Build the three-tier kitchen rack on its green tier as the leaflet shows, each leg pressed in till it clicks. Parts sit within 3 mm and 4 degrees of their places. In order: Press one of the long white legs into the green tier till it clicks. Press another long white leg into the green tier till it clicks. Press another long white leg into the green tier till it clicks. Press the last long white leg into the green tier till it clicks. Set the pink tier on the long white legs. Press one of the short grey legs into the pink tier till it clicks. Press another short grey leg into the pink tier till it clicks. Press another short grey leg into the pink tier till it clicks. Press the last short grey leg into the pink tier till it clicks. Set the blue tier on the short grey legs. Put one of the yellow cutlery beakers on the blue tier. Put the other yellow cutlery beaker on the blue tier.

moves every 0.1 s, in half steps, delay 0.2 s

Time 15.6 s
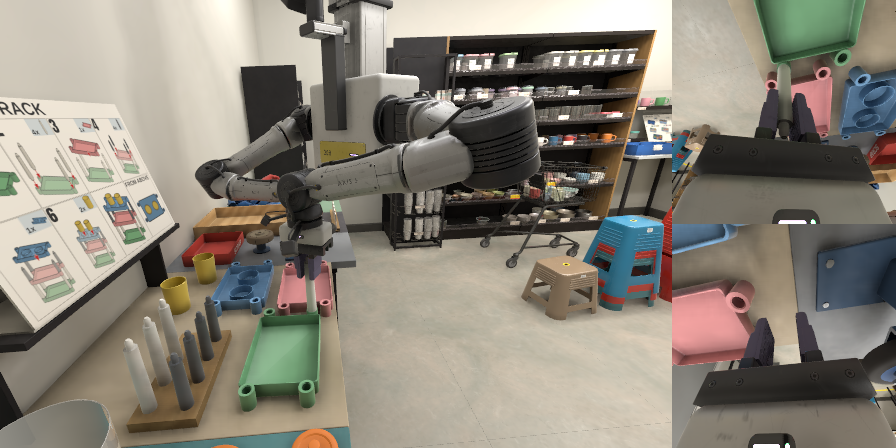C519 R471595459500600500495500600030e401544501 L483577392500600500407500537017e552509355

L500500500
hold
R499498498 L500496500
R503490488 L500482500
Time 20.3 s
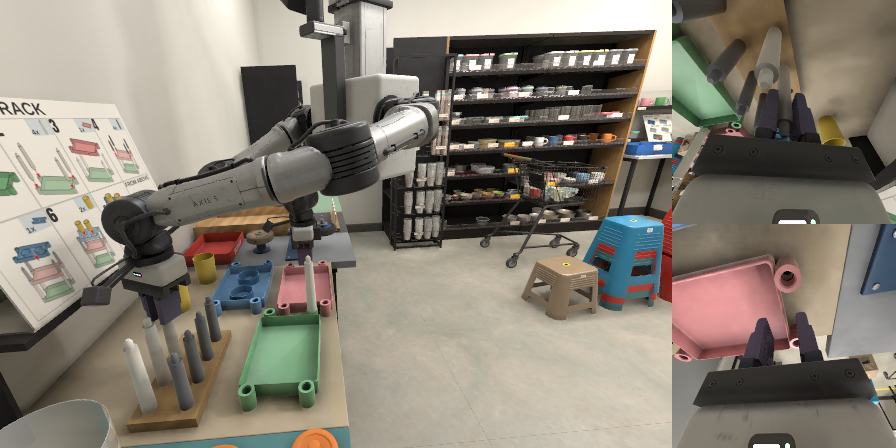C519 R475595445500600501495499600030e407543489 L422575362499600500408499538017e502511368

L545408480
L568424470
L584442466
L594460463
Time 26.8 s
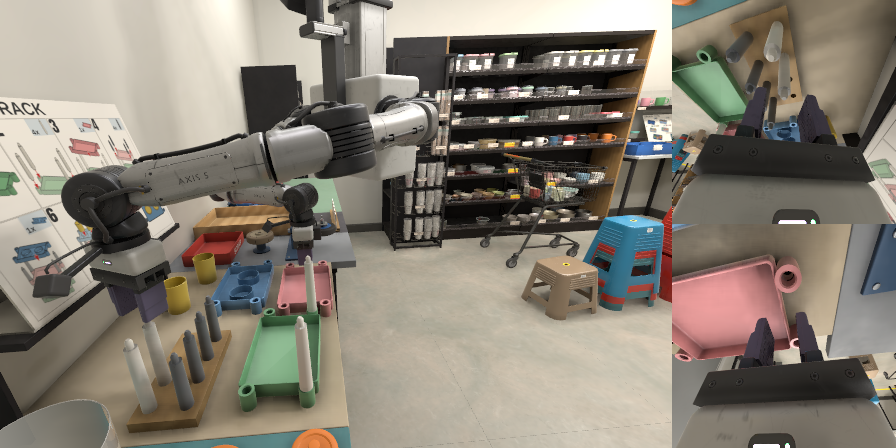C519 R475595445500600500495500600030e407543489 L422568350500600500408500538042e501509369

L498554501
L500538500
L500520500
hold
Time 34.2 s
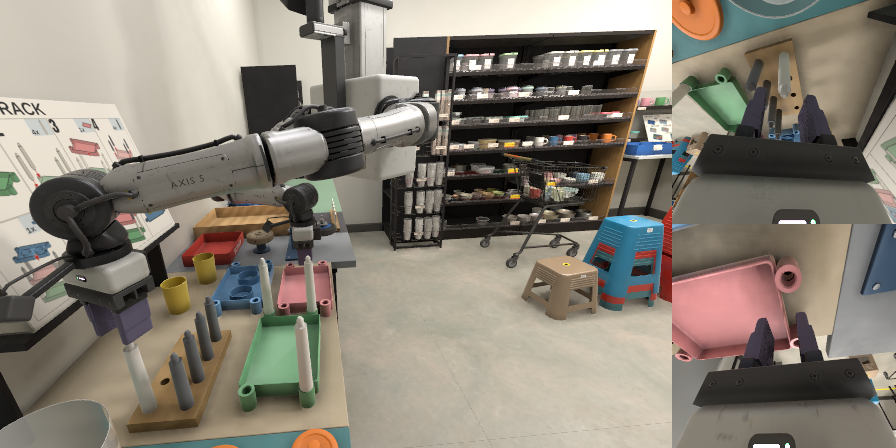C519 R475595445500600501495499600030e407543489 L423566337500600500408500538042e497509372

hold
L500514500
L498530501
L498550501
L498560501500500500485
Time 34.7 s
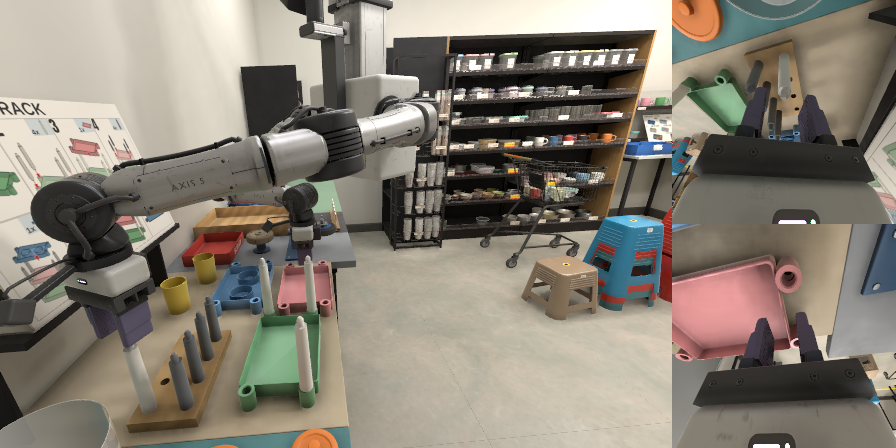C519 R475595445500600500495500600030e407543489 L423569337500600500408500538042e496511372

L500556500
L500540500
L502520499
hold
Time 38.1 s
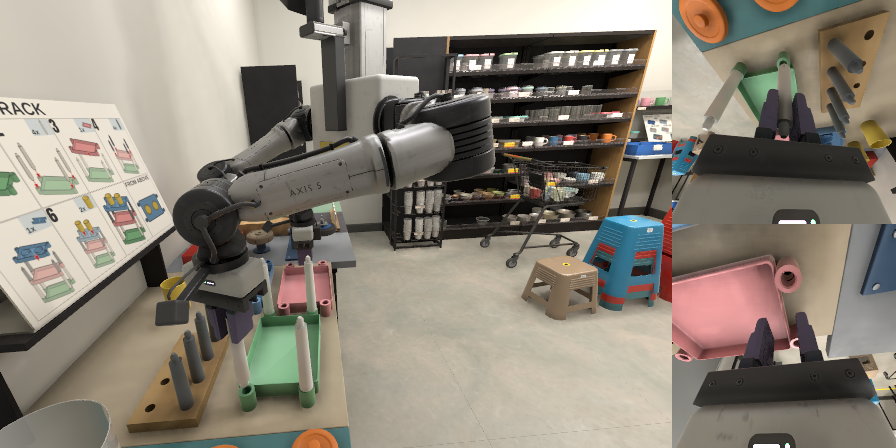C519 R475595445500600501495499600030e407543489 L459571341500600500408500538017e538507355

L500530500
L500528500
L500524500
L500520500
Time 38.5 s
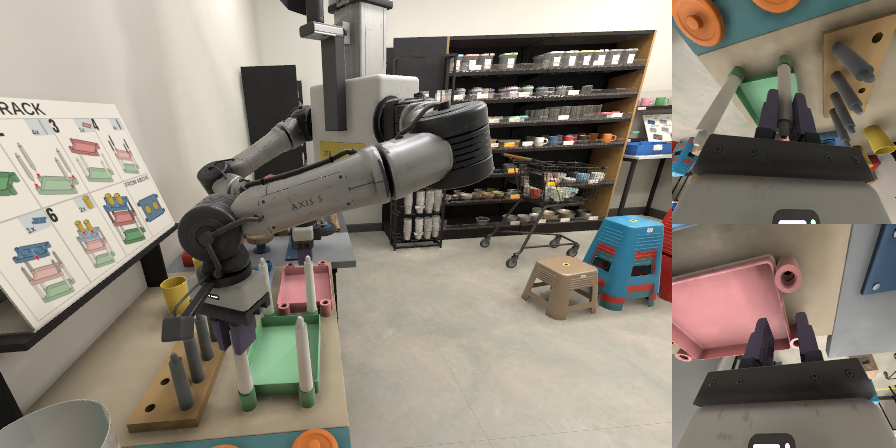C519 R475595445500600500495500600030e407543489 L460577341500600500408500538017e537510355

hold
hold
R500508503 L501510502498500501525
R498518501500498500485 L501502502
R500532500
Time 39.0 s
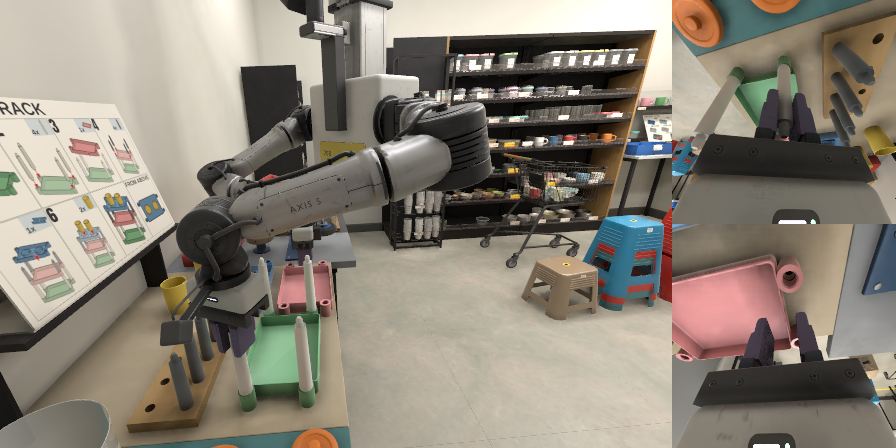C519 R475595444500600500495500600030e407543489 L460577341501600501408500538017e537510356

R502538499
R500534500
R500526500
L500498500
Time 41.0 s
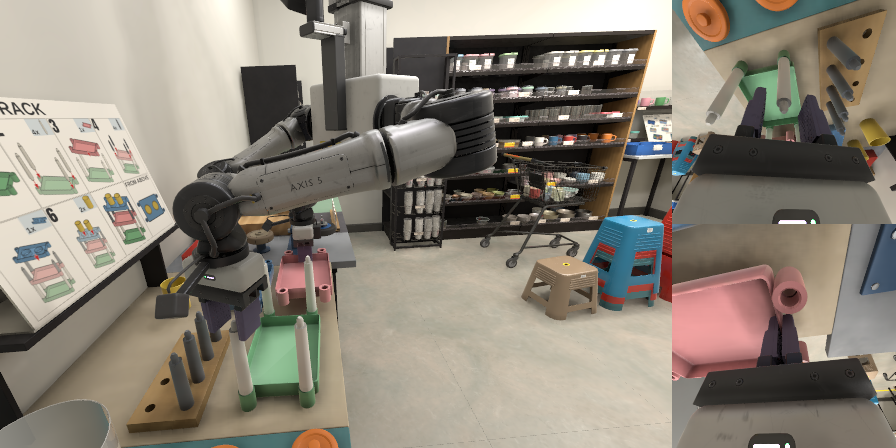C519 R475588444500600500494500600003e406538487 L459566341500600500408500538042e538504355

R509396486500502500500 L414506491
R514410462 L414534491
R518432437 L428554493
R516456414499502498500 L456554495
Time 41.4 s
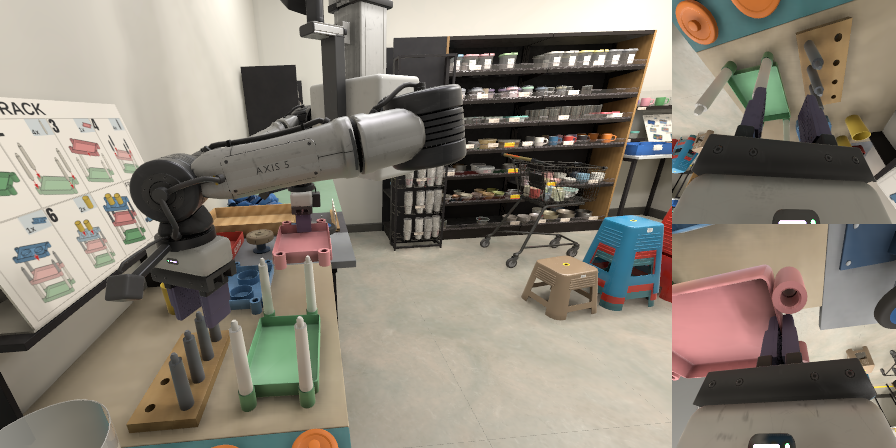C519 R477566443500600500495500600003e406527481 L445563339500600500408500538042e521506359

R504474398 L480542497
R494486390500502500500 L495522496
R487494388498502501500
R481498390497502500500
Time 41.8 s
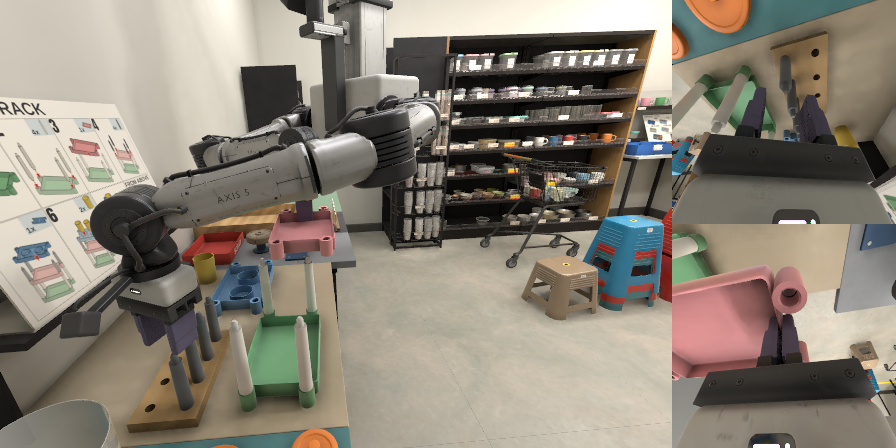C519 R479558424500600501496499600003e414521471 L437573338500600500408500538042e513511362

R477502391497502500500 L500502500
R474508393
R474514400497502502500
R478520427497504502500
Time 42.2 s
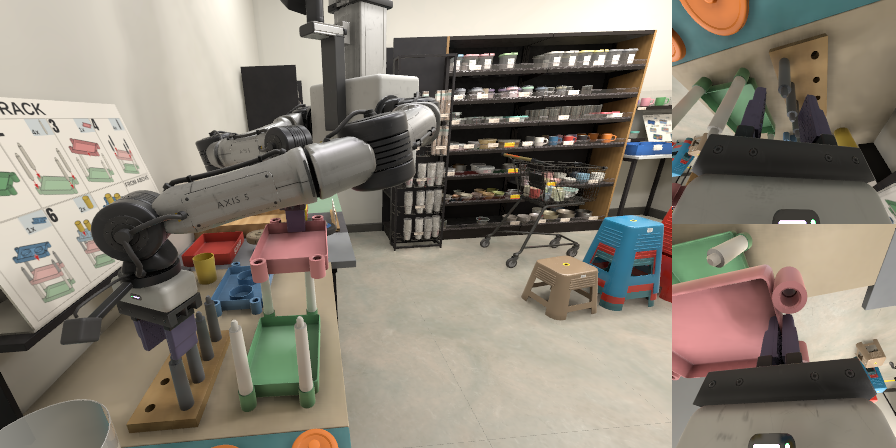C519 R475557402501600501497499600003e424518462 L437573338500600500408500538042e513511362

R485522456
R491516481
R495508494
hold
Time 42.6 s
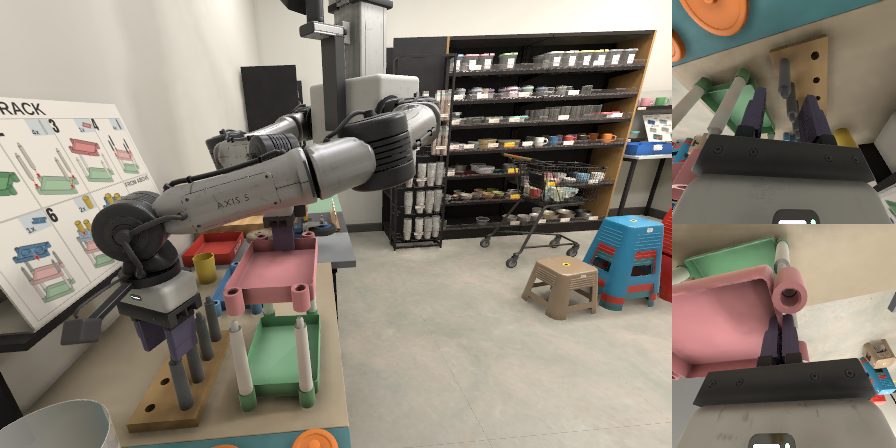C519 R471561389500600501499499600003e430519459 L437573338500600500408500538042e513511362

hold
hold
R498508501
R497514500
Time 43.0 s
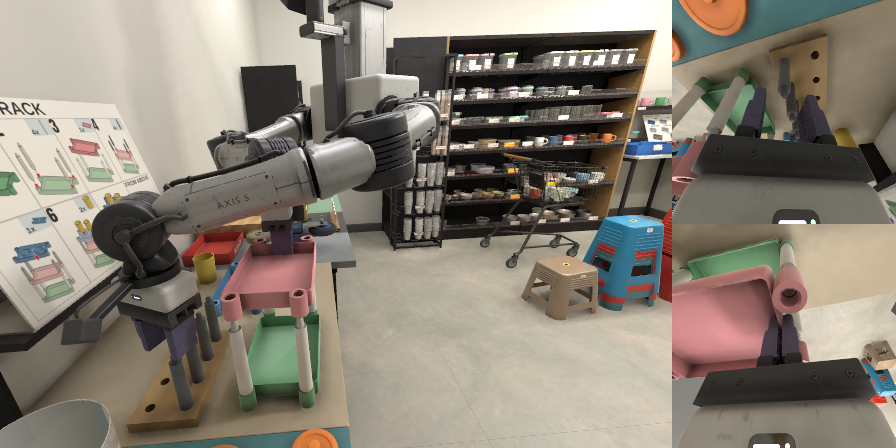C519 R471561388500600500499500600003e430519459 L437573338500600500408500538042e514511362

R497520500e498502501
R500522500
R500522500
R500518500
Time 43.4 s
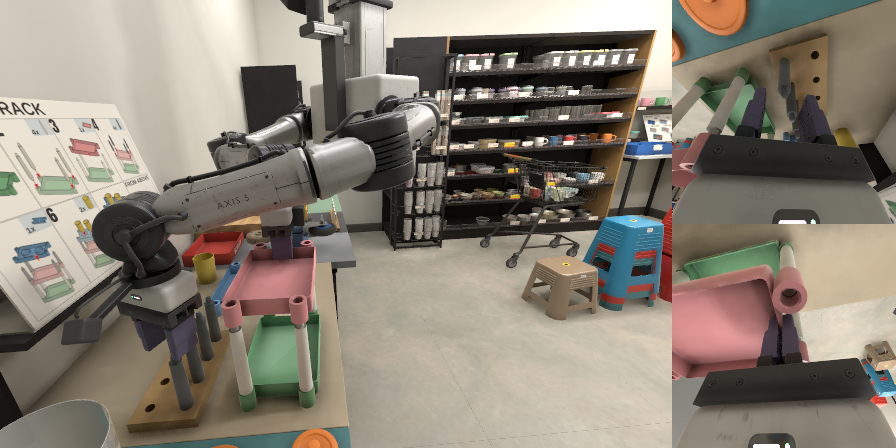C519 R471564388500600500499500600003e430520459 L437573338500600500408500538042e514511362

R500508500
hold
hold
R500504500500500500526 L500514500500498500500
R500502500 L500530500
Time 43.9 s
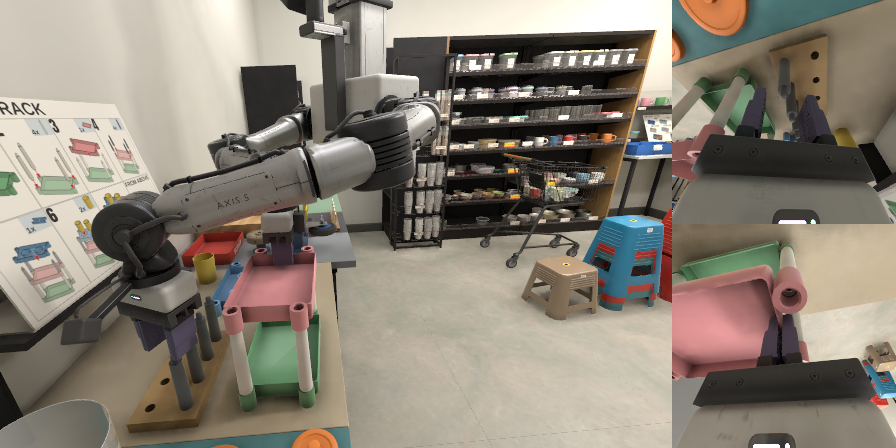C519 R471567388499600500499500600003e430521459 L437573338500600500408500538042e513511362

L500550500
L500558500500500500485
L500554500e489524508
L500538500e492514506
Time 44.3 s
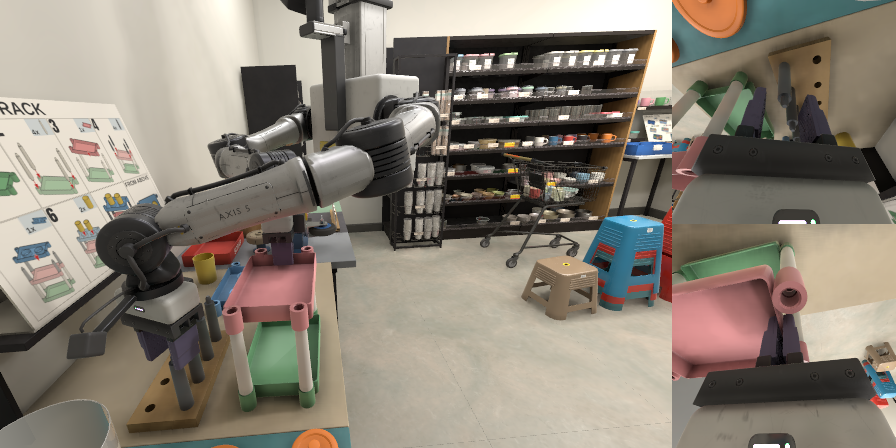C519 R471567388499600500499500600009e430521459 L437579338500600500407500537042e513514363

L500520500
L500506500
hold
L500498500500500500481
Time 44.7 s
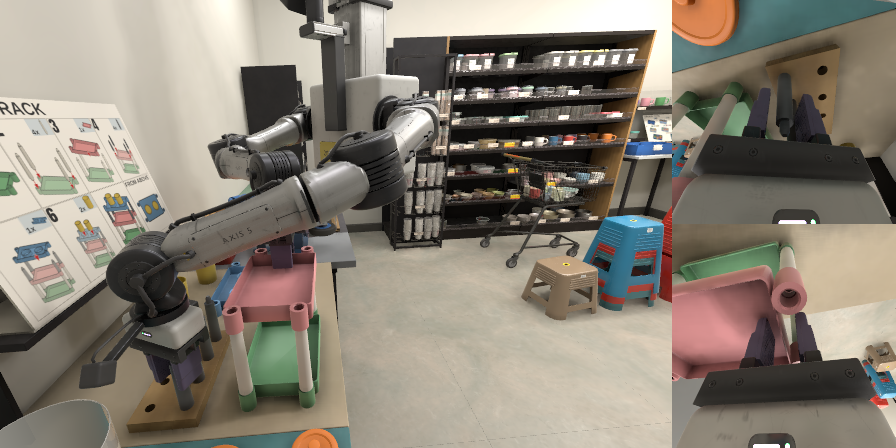C519 R471567388499600500499500600029e430521459 L437588338500600500407500537027e511518365

hold
hold
hold
R498496501 L500498500
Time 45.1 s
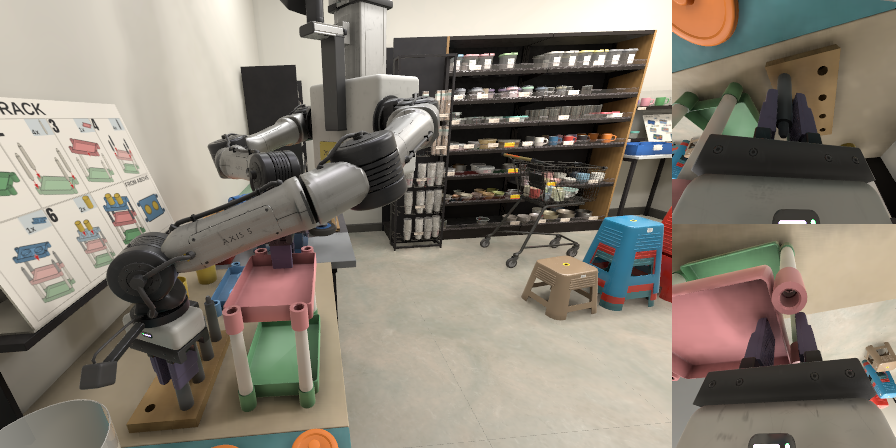C519 R471567388499600500499500600029e430521459 L437588338500600500407500537018e511518365

R498482501 L500486500
R498466501 L500466500
R496452505 L500436497
R489450515 L503412498
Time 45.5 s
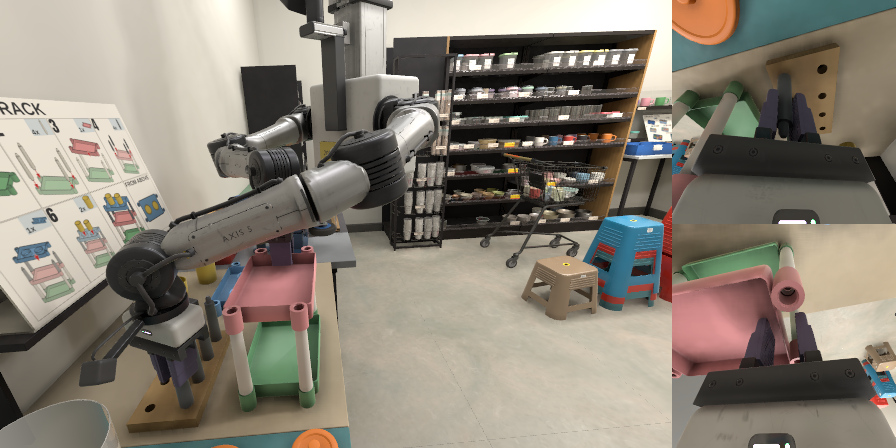C519 R471564389500600500499500600029e429519459 L437584338500600500407500537017e512517364

R468462541502498499500 L506398501e522444486
R447480566502498499534 L512396503
R430502581 L522396503
R429518582500498500500e418514575 L534400505
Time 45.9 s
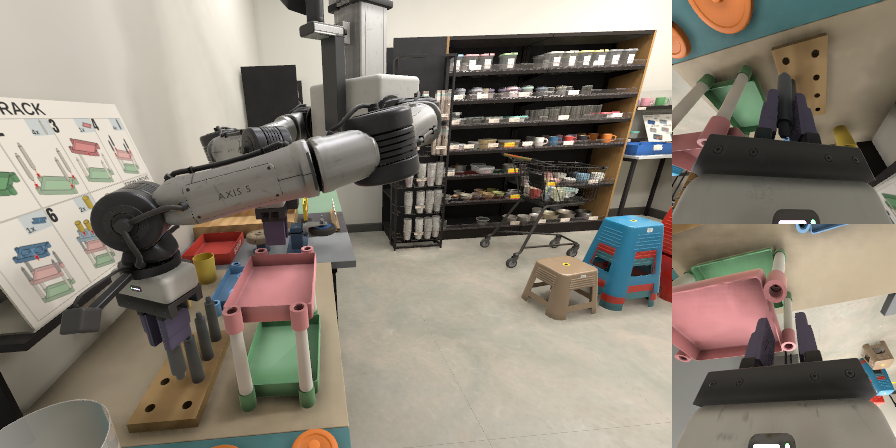C519 R465556396500600500498500600029e420517465 L439565338500600500407500537017e516506361

R430532581e423518581 L551408505
R432542577e433524581 L564418506
R434558573e443532581 L579434507
R440570566502498499500 L590448508
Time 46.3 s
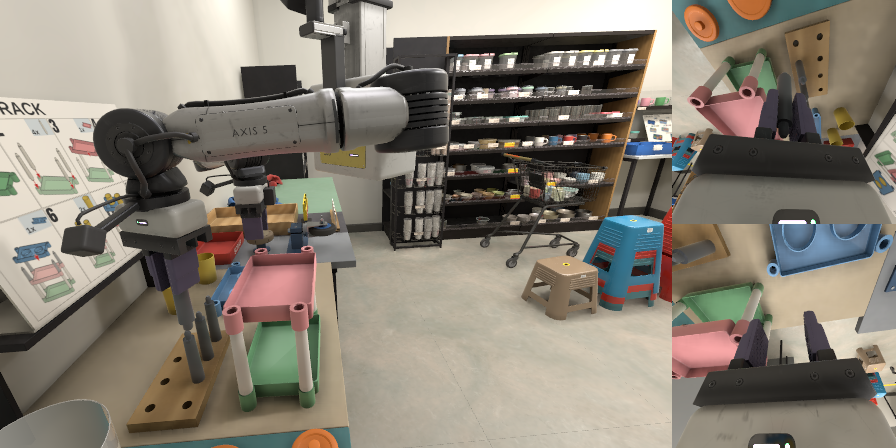C519 R450561413500600499497501600055e405520481 L448545339500600500407500537017e528497357

R447580556 L601466506e603482489
R455590547 L605484505e607492494
R469598535 L605500505e606500499
R478600524500498500500 L596512506
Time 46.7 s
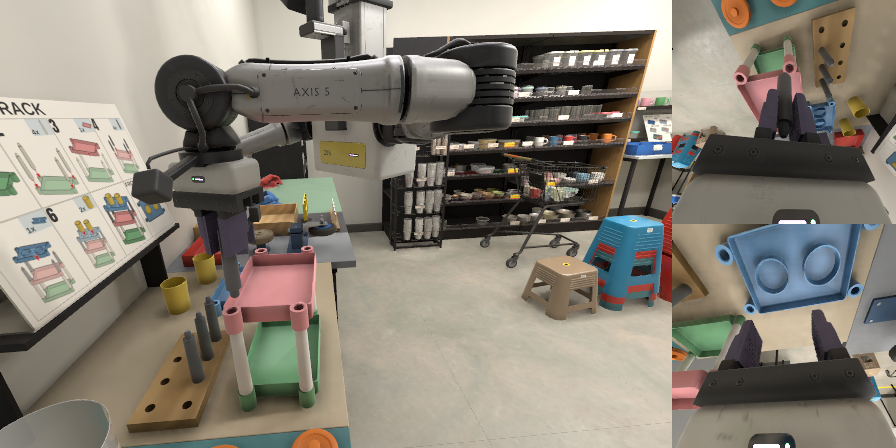C519 R440575424500600500496500600063e398526492 L465538340500600499407500537017e543493355

R489580513 L570522504
R495554504 L540524500
R497526500 L514518499
L504508499
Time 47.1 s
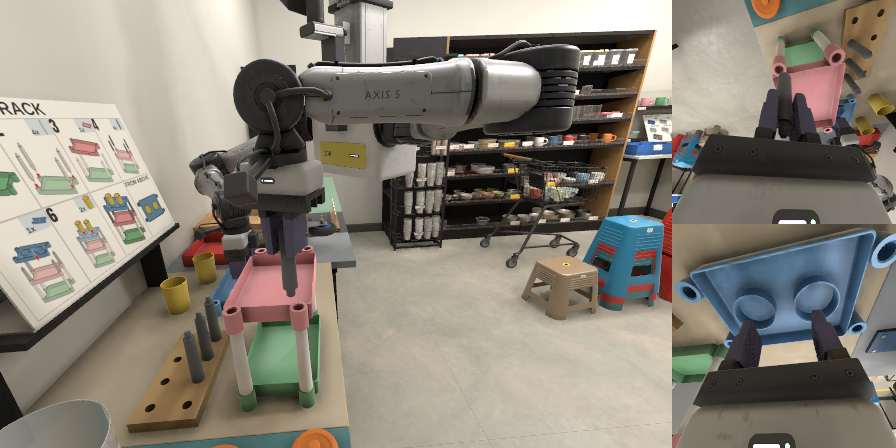C519 R436594428501600500495500600063e398537500 L483541341500600500407500537017e563495355

hold
hold
hold
L502508499
L503518498
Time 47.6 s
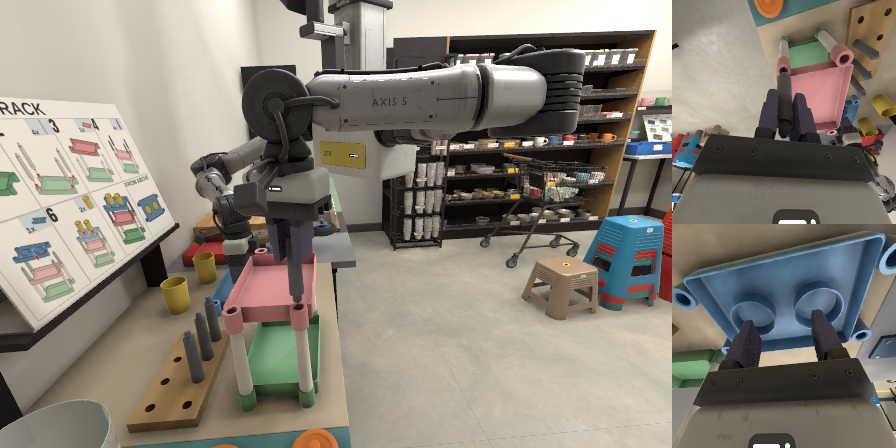C519 R436595428500600500495500600063e398538500 L483542341500600500407500537017e564496356

L503528498
L502530499
L500528500
L500522500
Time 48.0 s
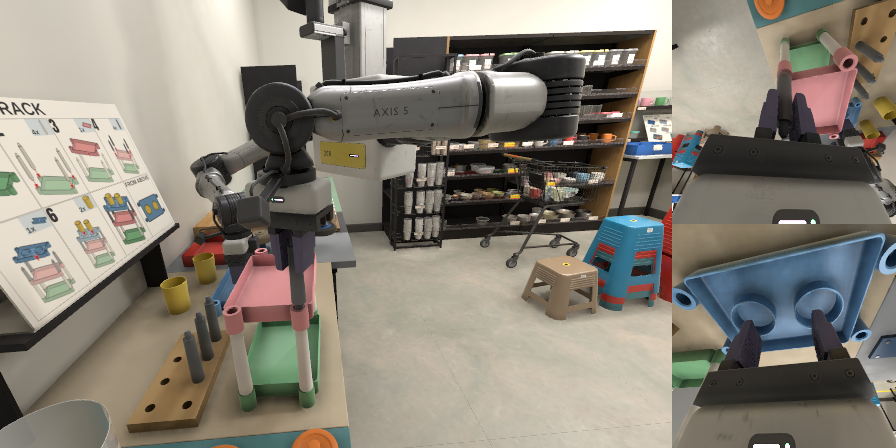C519 R436595428500600500495500600063e398538500 L484546341500600500407500537017e564497355

L500520500
hold
hold
L502510503500500500525
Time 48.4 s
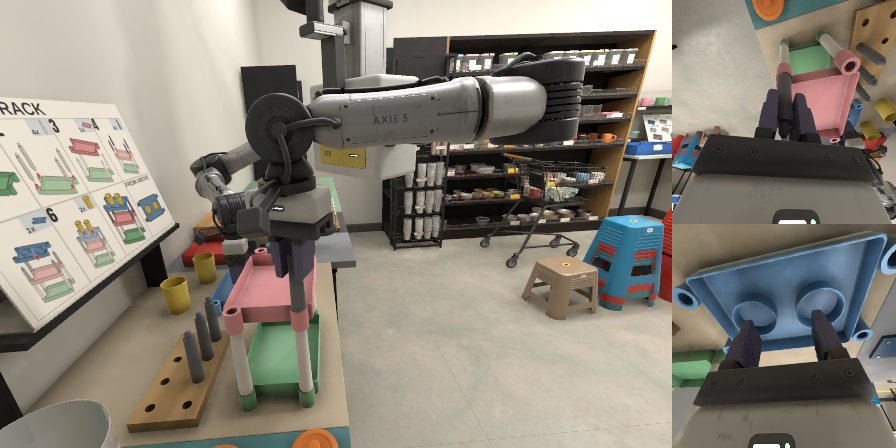C519 R436595428500600500495500600063e398538500 L483547340500600500407500537017e564498355

R500500503 L502502503
L501500502
hold
hold
L500496500
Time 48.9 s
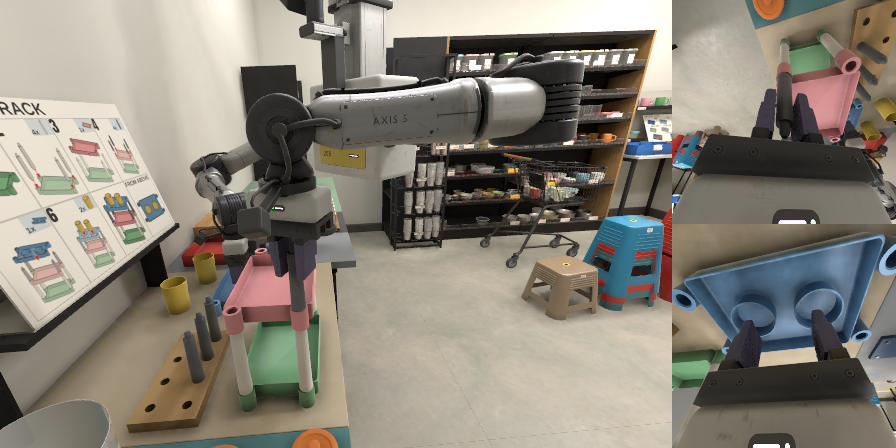C519 R436595428500600500495500600063e398538500 L484548341500600500407500537031e564498355

L500484500
L500466500
L500442500
L495428504
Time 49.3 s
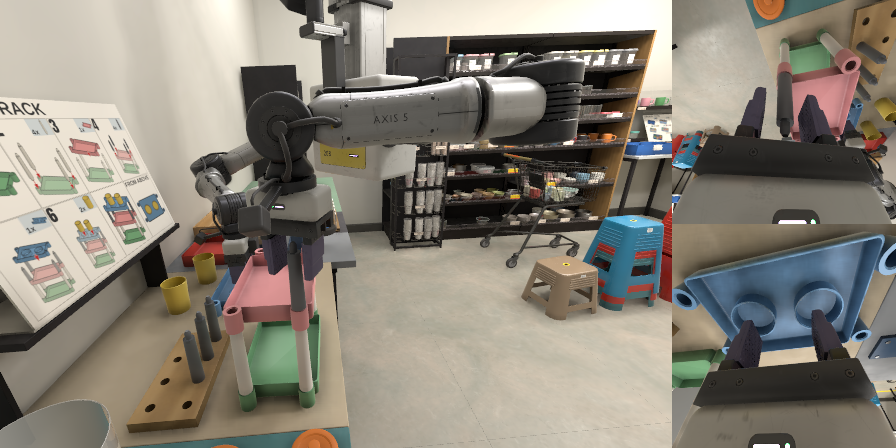C519 R436595428500600500495500600063e398538500 L484546341500600500407500537042e564498355

L481440514e483472500
L461464528
L440494544
L424518556
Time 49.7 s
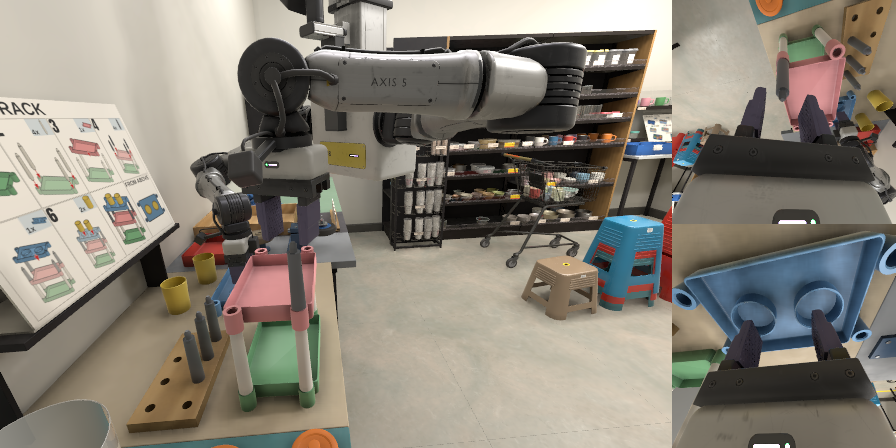C519 R436595428500600500495500600063e398538500 L481533343500600500407500537042e561492355

L416534561
L418540560e424504501
L420548556e419508505
L421552555e422512508
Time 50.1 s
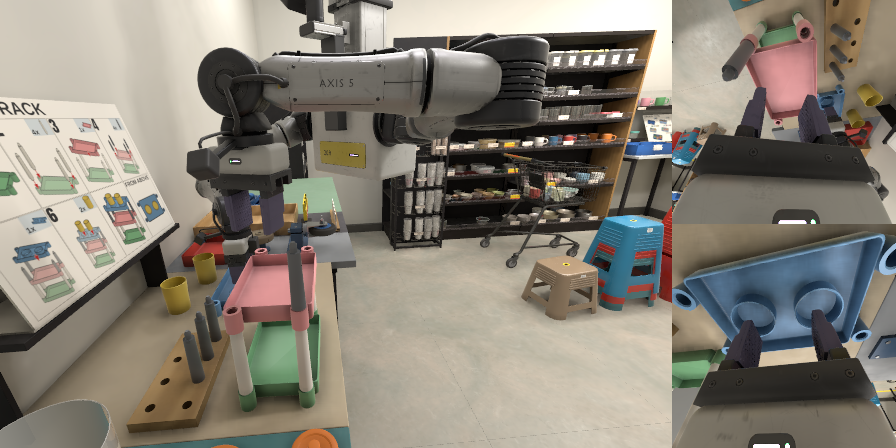C519 R436595428500600500495500600063e398538500 L468536352500600500407500537042e549493355

L425558553
L427562553
L432570550
L437576543498502501500
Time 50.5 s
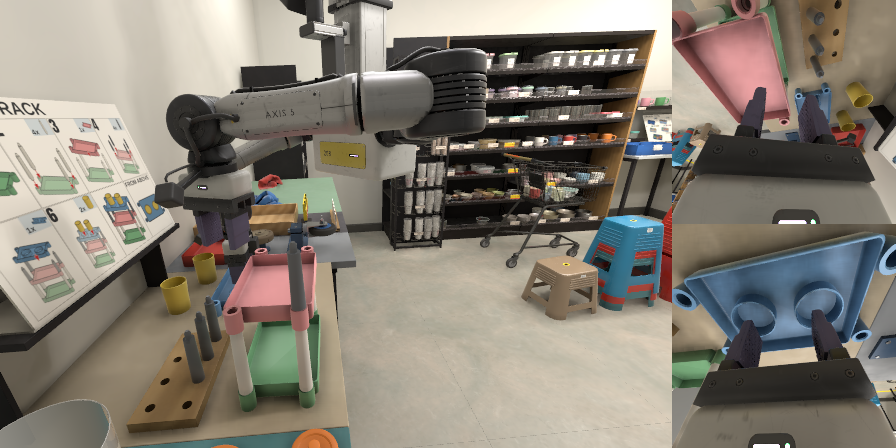C519 R436595428500600500495500600063e398538500 L450548365500600500407500537042e529497357

L447584536
L458586528e451540518
L476572518e468532514
L490548507
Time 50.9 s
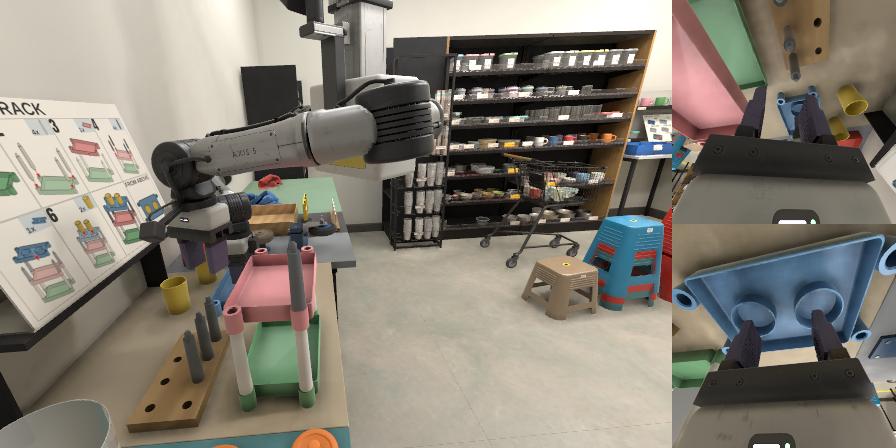C519 R436595428500600500495500600063e398538500 L437564374500600500408500538042e516505361

L498526501
hold
hold
hold
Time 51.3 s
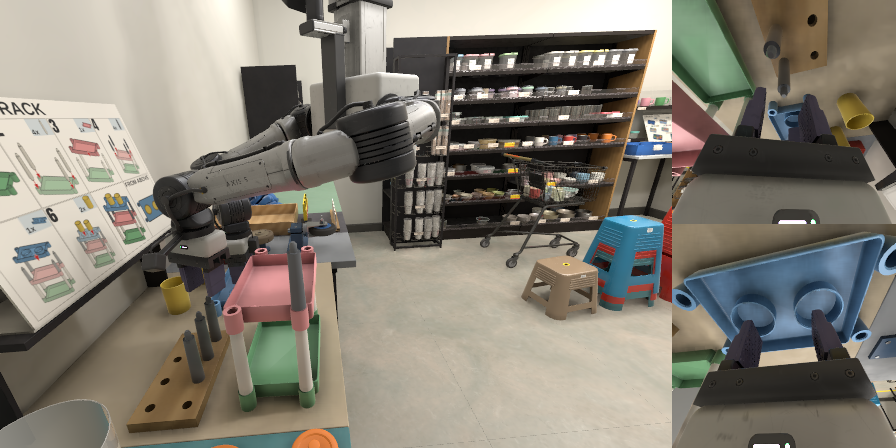C519 R436595428500600500495500600063e398537500 L435573376500600500408500538042e513508362

hold
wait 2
L502514499
L502530499
L502552499502500499500
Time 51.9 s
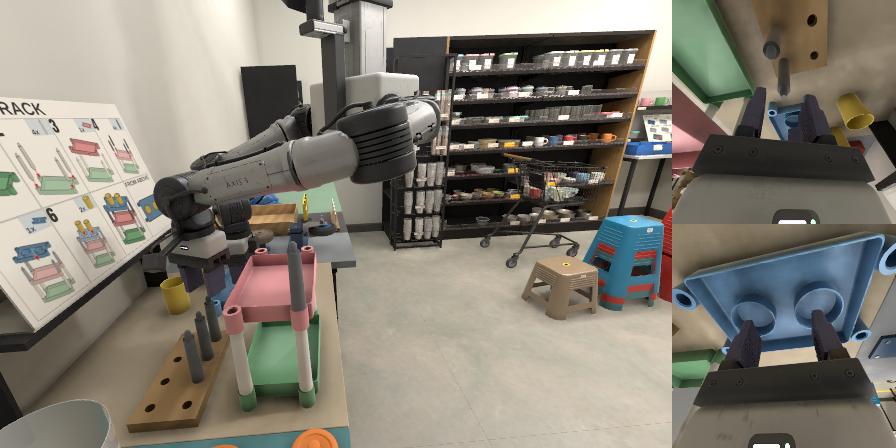C519 R436595428500600500495500600063e398537500 L435573376500600500408500538042e514508362

L500560500501500502485
L500556500
L500540500500500500500
L500520500
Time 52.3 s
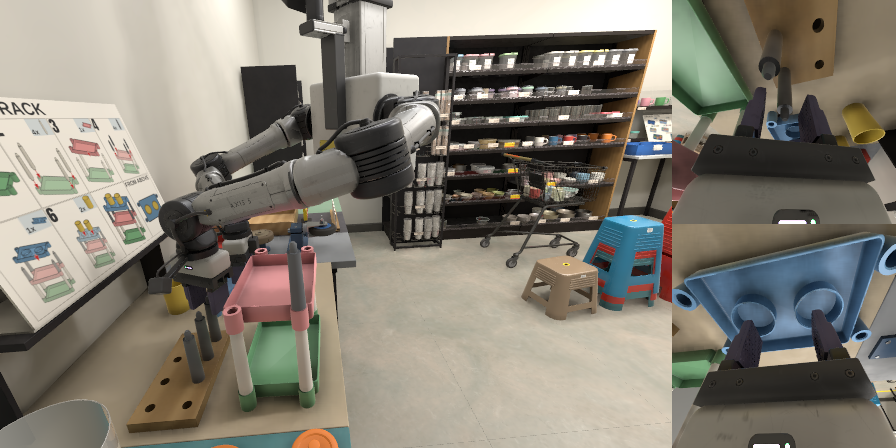C519 R436595428500600500495500600063e398537500 L435584375500600500408500538042e513514363

hold
L500500500
L500500500500500500481
hold
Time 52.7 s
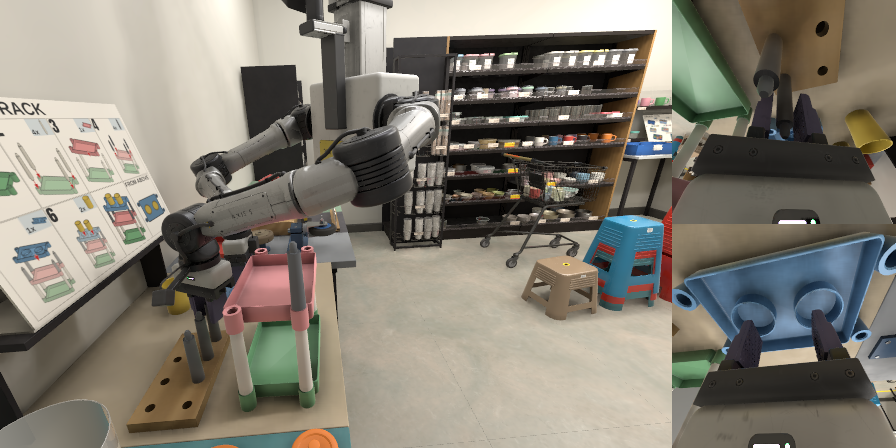C519 R436595428500600500495500600063e398537500 L435588375500600500408500538027e512517364

hold
hold
L500490500
L500474500e504480495
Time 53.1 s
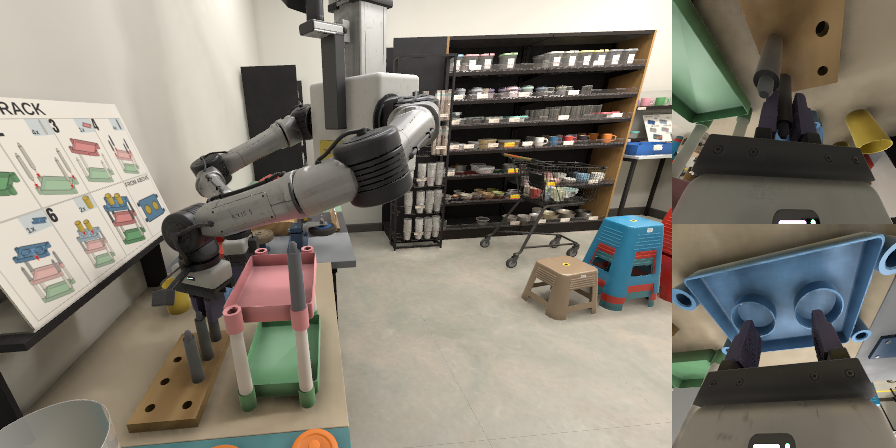C519 R436595428500600500495500600063e398537500 L435588375500600500408500538017e512517364

L500448500e502468493
L503420500e510454490
L507398502e515444489
L515394504
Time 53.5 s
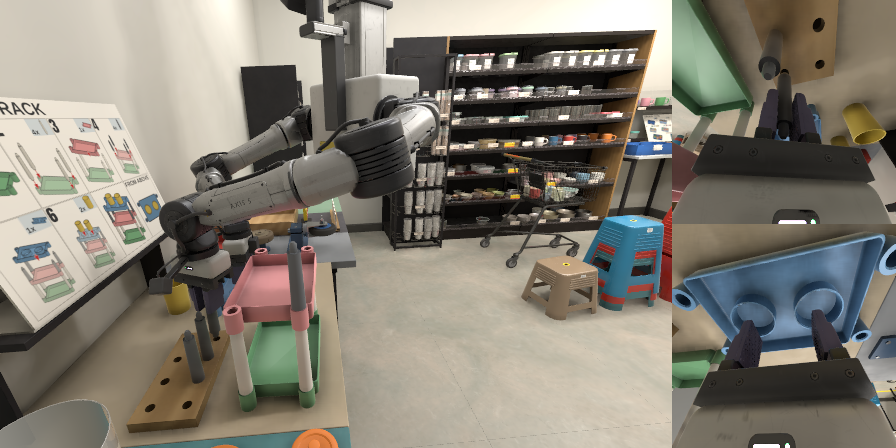C519 R436595428500600500495500600063e398538500 L435578376500600500408500538017e514511362

L524394509
L537400513
L549406519
L562414524e555452487
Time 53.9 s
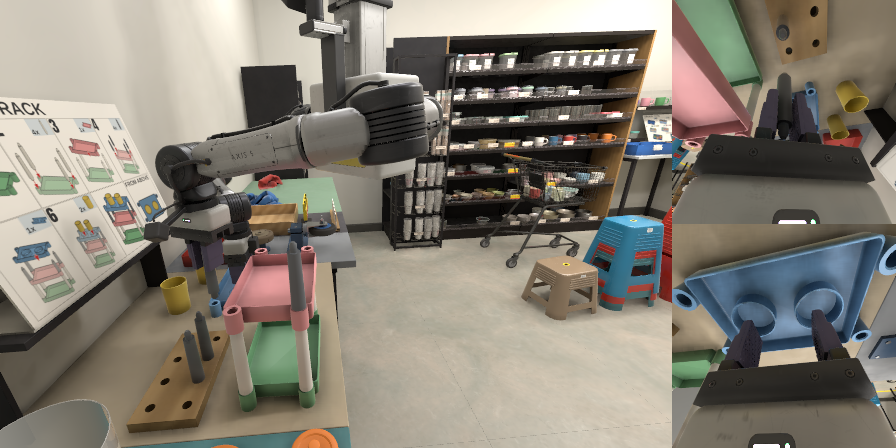C519 R436595428500600500495500600063e398537500 L440556377499600500408499538017e520500360

L576428529e567460486
L588442532e571468488
L595458535e578480488
L599474534e582490490
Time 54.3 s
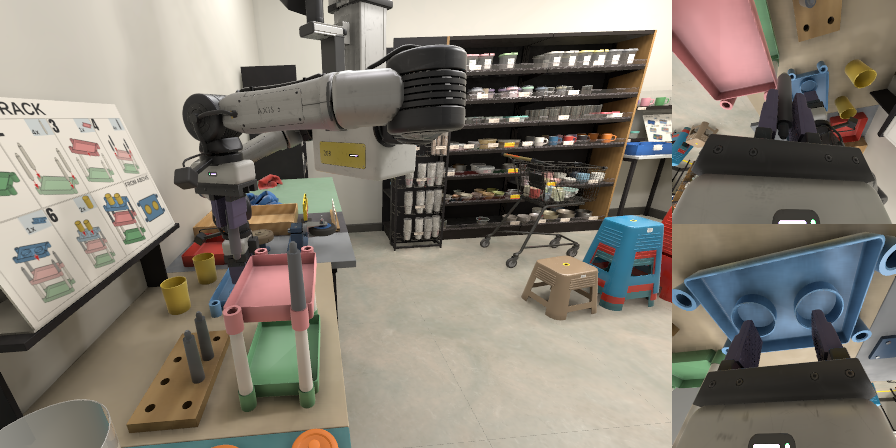C519 R436595428500600500495500600063e398538500 L455540383499600500408499538017e533492357

L602490534e586498492
L600506531e585506495
L579518524e568512498
L549528513
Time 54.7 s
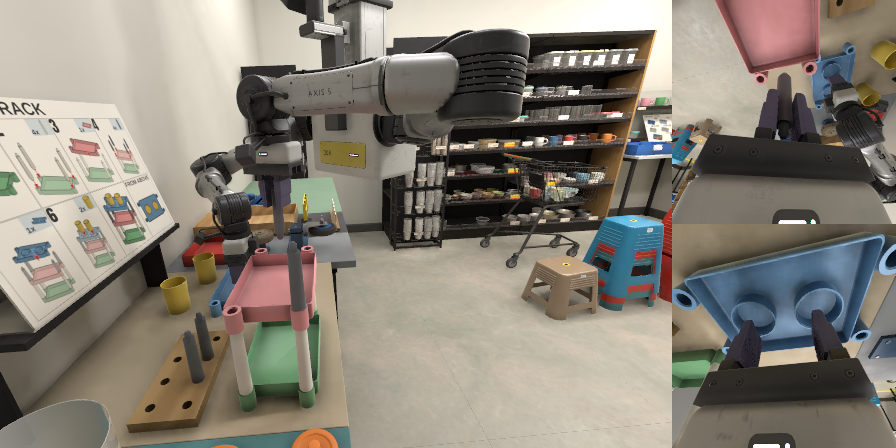C519 R436595428500600500495500600063e398538500 L476537390499600500408499538017e550491355

L522524506
L507514502
hold
hold
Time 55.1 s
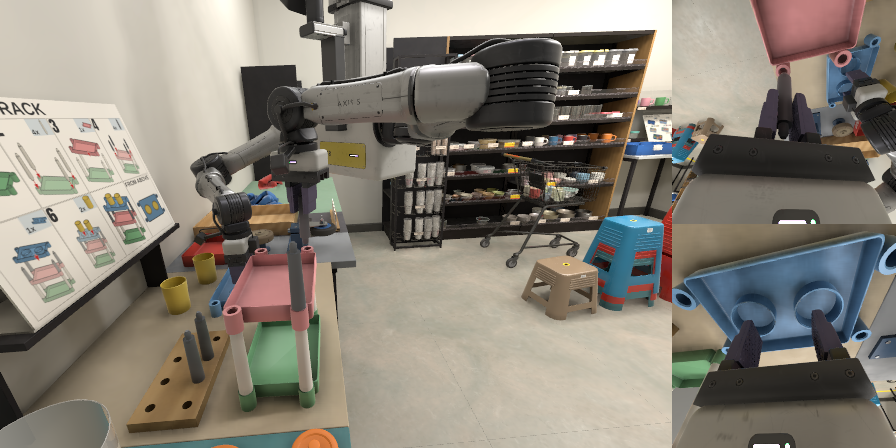C519 R436595428500600500495500600063e398538500 L482541391500600500408500538017e556493355

L500500500
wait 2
L503510500
L504520499
L504526499
L500528500
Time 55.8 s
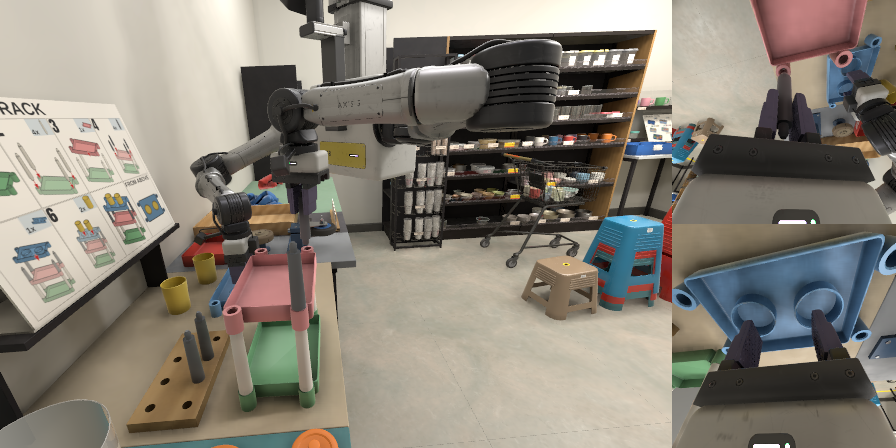C519 R436595428500600500495500600063e398538500 L483543391500600500408500538017e556494355

L500526500
L500524500
hold
L503516500
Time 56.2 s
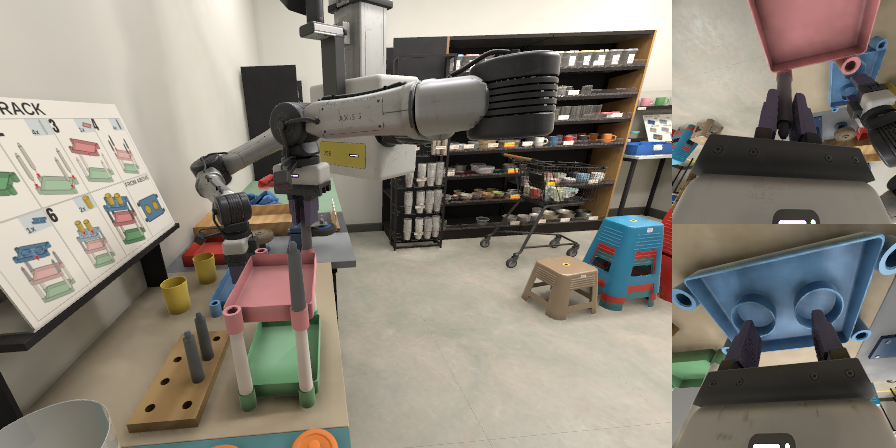C519 R436595428500600500495500600063e398538500 L483548391500600500408500538017e556496355

hold
hold
L503510500500500500525
L503502500
hold
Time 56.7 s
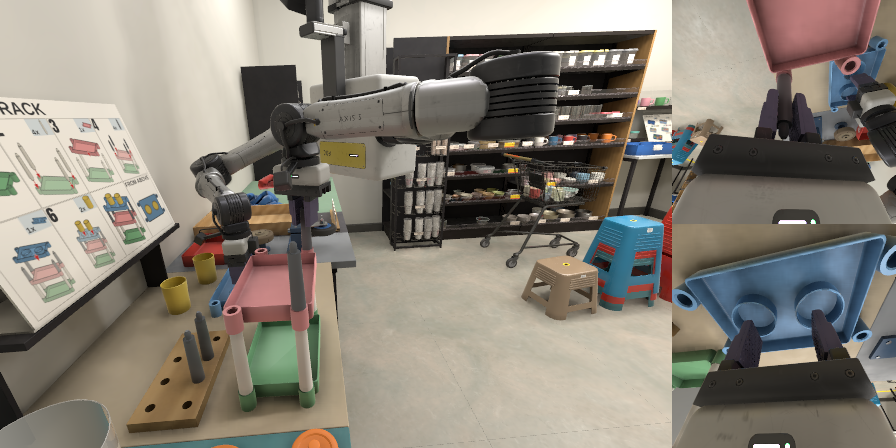C519 R436595428500600500495500600063e398538500 L483548391500600501408499538017e556496355

hold
L500502500
L500496500
L500480500
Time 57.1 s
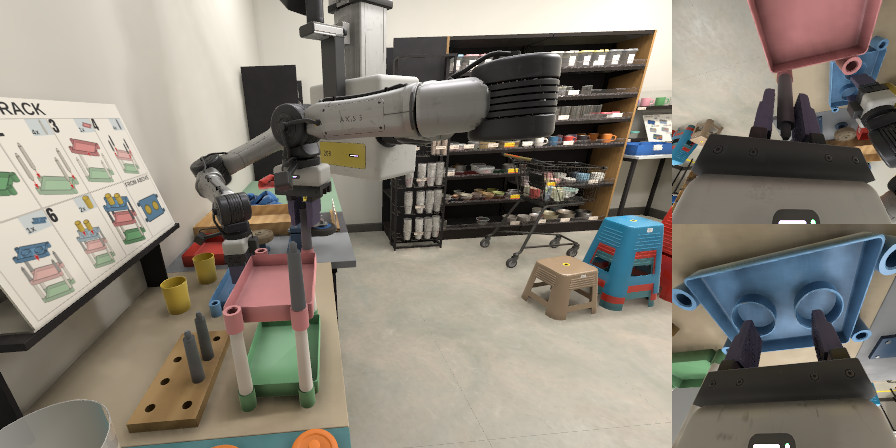C519 R436595428500600500495500600063e398538500 L483548391500600500408499538029e556496355

L500460500
L499440498
L494432495e498464504
L471446481
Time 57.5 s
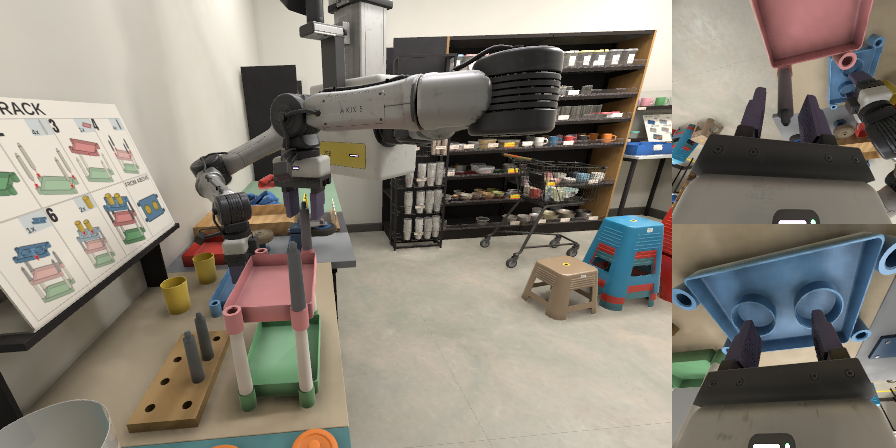C519 R436595428500600500495500600063e398538500 L483542391500600500408499538042e556495355

L447472465
L423504449
L411526443
L407542441
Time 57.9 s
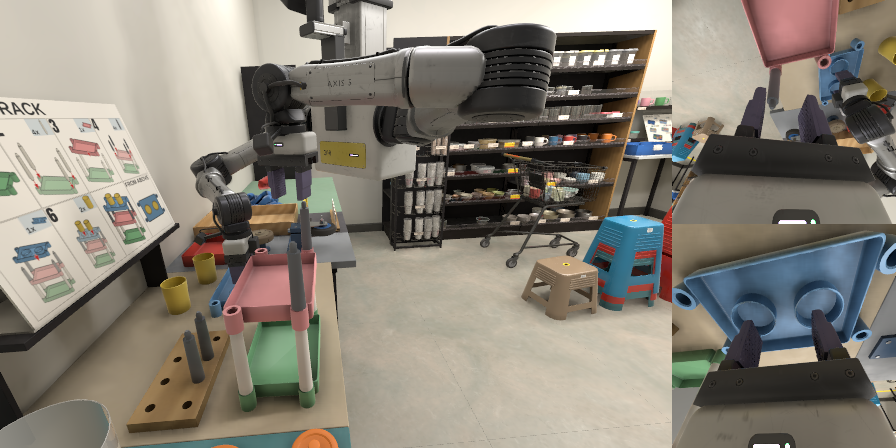C519 R436595428500600500495500600063e398538500 L473534385500600501408499538042e550490355

L408552446e425516506
L412562448
L416568450
L421578453
